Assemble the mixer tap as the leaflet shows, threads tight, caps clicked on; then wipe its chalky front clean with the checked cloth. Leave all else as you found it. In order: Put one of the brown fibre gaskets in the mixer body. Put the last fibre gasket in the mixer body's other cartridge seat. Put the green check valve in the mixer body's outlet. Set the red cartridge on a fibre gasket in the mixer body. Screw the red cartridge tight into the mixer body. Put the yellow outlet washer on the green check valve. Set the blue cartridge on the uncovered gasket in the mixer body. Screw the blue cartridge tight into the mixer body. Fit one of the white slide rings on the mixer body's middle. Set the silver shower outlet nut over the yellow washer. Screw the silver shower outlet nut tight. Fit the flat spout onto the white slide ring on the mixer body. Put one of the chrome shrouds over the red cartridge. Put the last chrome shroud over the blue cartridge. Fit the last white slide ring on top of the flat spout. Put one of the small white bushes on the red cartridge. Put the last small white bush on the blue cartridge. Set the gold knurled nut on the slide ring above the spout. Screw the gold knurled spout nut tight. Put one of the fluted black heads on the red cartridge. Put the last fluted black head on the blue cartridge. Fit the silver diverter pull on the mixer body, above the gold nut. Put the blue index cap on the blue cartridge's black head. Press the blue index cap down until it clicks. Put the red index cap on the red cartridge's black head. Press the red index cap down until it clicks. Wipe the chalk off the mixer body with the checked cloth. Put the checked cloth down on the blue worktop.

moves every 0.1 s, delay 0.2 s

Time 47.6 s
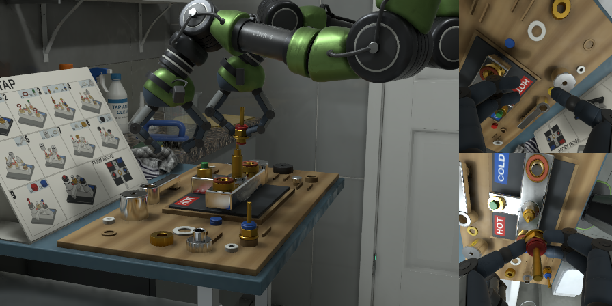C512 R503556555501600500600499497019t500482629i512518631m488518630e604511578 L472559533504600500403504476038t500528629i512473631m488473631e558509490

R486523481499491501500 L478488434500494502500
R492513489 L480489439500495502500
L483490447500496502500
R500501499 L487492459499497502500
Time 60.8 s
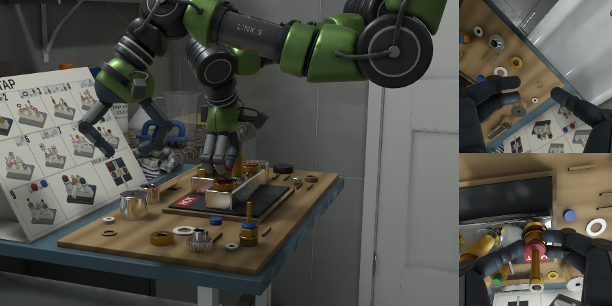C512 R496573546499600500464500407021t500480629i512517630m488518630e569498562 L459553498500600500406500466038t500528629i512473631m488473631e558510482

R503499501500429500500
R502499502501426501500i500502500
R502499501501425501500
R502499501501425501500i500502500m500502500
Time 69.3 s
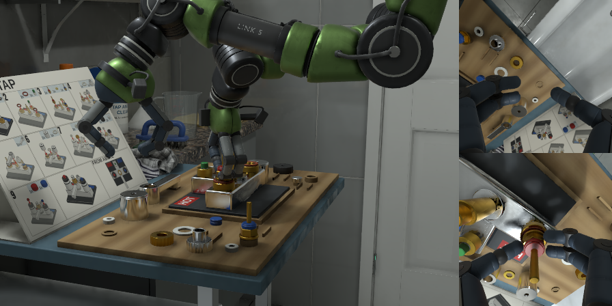C512 R496573546501600499547499412027t500476628i512518629m488520629e582505566 L459553498500600500406500466038t500528629i512473631m488473631e558510482

R501499502500429502500t500499501i500497501m500496501
R500498501499437502500i500496501
R500498501499458502500t500502500i500499500m500499500
R500499501499484502500t500508497i500497498m500497498
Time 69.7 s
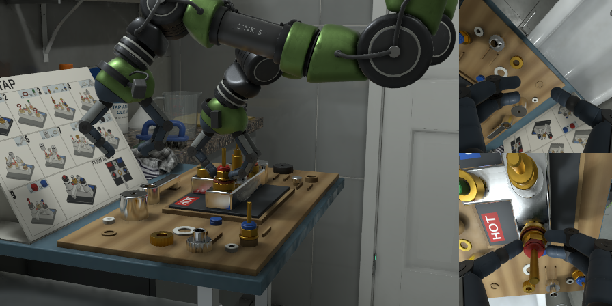C512 R497573546502600500597498474026t500477629i512519631m488519630e593509572 L459553498500600500406500466038t500528629i512473631m488473631e558510482

R501500500500516501500t500504500i500498500m500498500
R501500500500541500500
R501499500500559500500t500504498i500498499m500497499
R501499500500569501500t500510494i500494497m500493497
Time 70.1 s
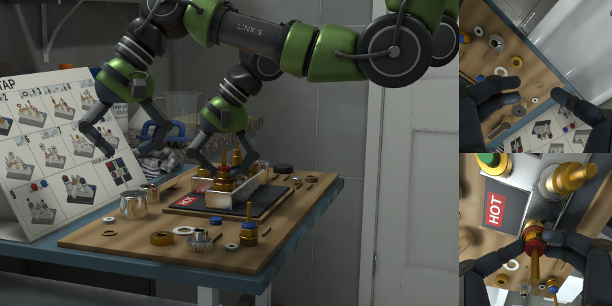C512 R496573546500600500600500504021t500479629i512516630m488517630e595510574 L459553498500600500406500466038t500528629i512473631m488473631e558510482

R500499500501574501500t500514491i500491495m500491495
R500499500501575501500t500513493
R500498500501576501500i500491496m500491496
R500498500501576501500
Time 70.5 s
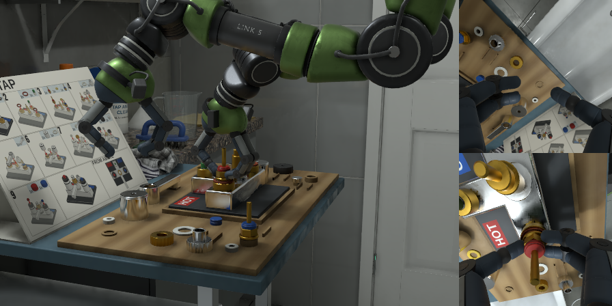C512 R497573546501600499580498439019t500480628i512515629m488516629e589508570 L459553498500600500406500466038t500528629i512473631m488473631e558510482

R500498501502576500500
R500498501502574499500t500510495i500493497m500492497
R501498501502555499500t500504498i500497499m500496499
R501498501501530499500t500499500i500501500m500501500
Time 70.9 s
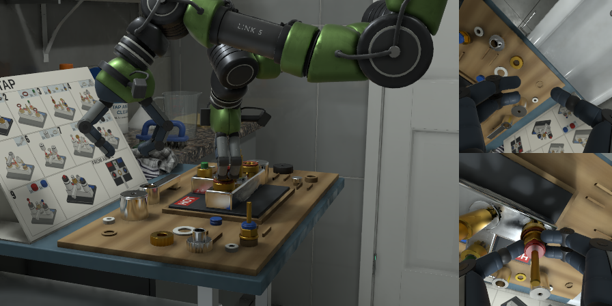C512 R496573546499600498508498400018t500481628i512515629m488516629e576502564 L459553498500600500406500466038t500528629i512473631m488473631e558510482

R501498501501493499500t500498500i500502500m500502500
R501499501500461499500t500497500i500503500m500503500
R502499501500439500500t500497500i500504500m500504500
R503499501500429500500
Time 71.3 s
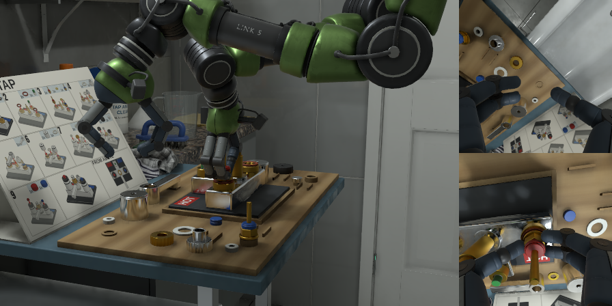C512 R496573546500600500466500406021t500479628i512516630m488517630e568498562 L459553498500600500406500466038t500528629i512473631m488473631e558510482

R502499501500426501500t500498499
R502499501501425501500
R502499501501425501500t500501500i500503500m500502500
R502499501500425501500t500501502i500498501m500498501
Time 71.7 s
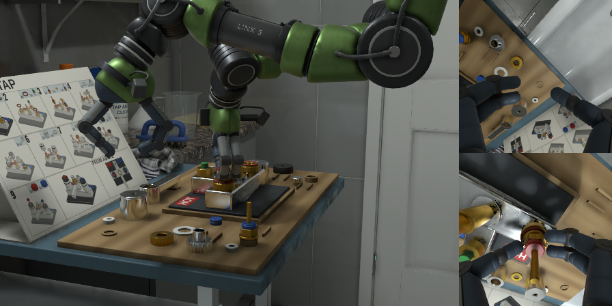C512 R496573546501600499536499407028t500476628i512520630m488521630e580504565 L459553498500600500406500466038t500528629i512473631m488473631e558510482

R501499501500428501500t500508502i500496501m500496501
R500499502499431502500t500499501
R500499501499445502500t500500499i500500499m500499500
Rt500503497i500498498m500499498
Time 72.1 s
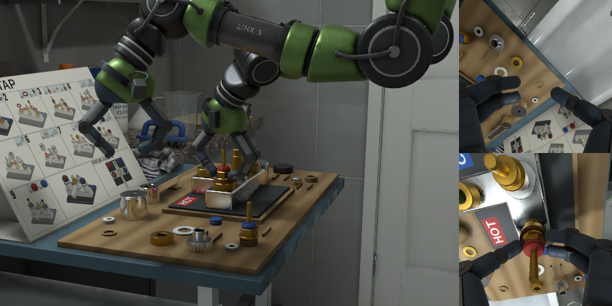C512 R497573546502600500593498463027t500476630i512519631m488520631e592509572 L459553498500600500406500466038t500528629i512473631m488473631e558510482

R500499500499497502500t500504498i500499499m500499499
R501499500499527501500t500505499i500497500m500498499
R501499500500549500500i500497499
R501499500500564500500t500504499i500497499m500497499
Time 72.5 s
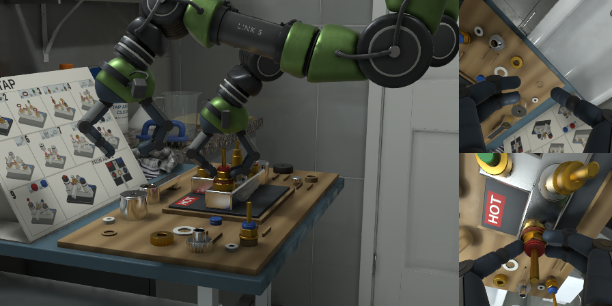C512 R496573546500600500600500507022t500479628i512517630m488518630e596510575 L459553498500600500406500466038t500528629i512473631m488473631e558510482

R501499500500571501500t500505498i500496499m500497499
R501499500501574501500t500506498m500497499
R501499500501575501500t500506497i500496498m500497499
R501499501501576500500t500507497i500495498m500497499
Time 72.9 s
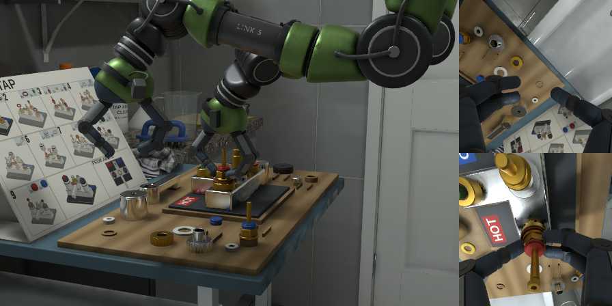C512 R496573546501600499586499450020t500479628i512516630m488516629e591508571 L459553498500600500406500466038t500528629i512473631m488473631e558510482

R501499501501576500500m500496499
R501499501501576499500t500508497i500494498
R502499501501569499500t500508496
R502498501501548499500t500509496i500493497m500495498
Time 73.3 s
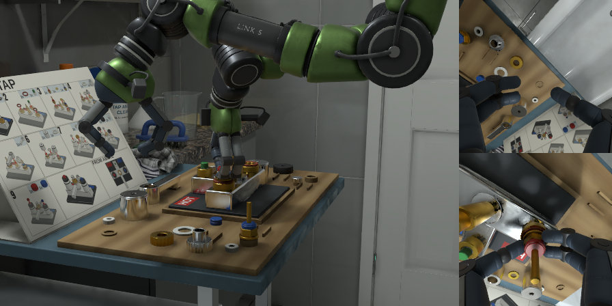C512 R496573546499600499521499402019t500480628i512516630m488516629e578503564 L459553498500600500406500466038t500528629i512473631m488473631e558510482

hold
R502499501t500510495i500491496m500494497
hold
hold
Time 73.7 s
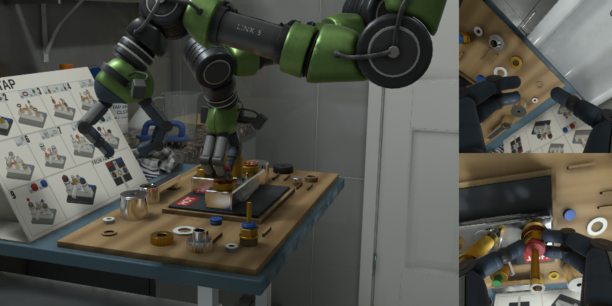C512 R496573546499600500461500408019t500480628i512516630m488516630e568497562 L459553498500600500406500466038t500528629i512473631m488473631e558510482

R502499501500498500500m500493497
R502499500500493500500t500505498i500496498m500497499
R502500500500473500500t500499500i500501500m500501500
R502500500500452500500t500498500i500502500m500502500
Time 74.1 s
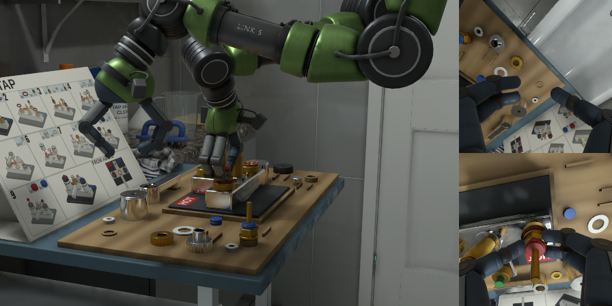C512 R496573546500600500459500409018t500481628i512516630m488516630e567497562 L459553498500600500406500466038t500528629i512473631m488473631e558510482

R502500500500435500500t500497500i500503500m500504500
R502499501501428500500t500496500i500504500m500505500
R502499501501425501500i500504500
R501498501501425501500
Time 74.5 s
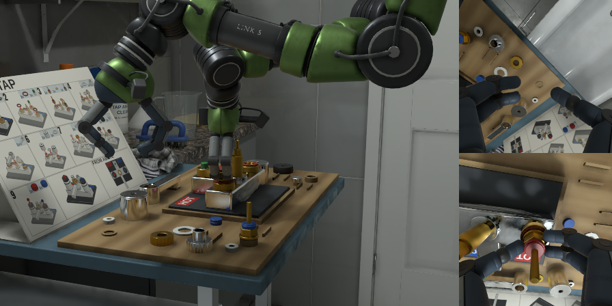C512 R496573546500600499499499400023t500478629i512518630m488518630e574501563 L459553498500600500406500466038t500528629i512473631m488473631e558510482

R501499501501424501500t500499499
R501499502500425502500t500503501i500496501m500497501
R501499502500427502500t500505501m500496501
R500498502499431502500t500506501i500495500m500496501
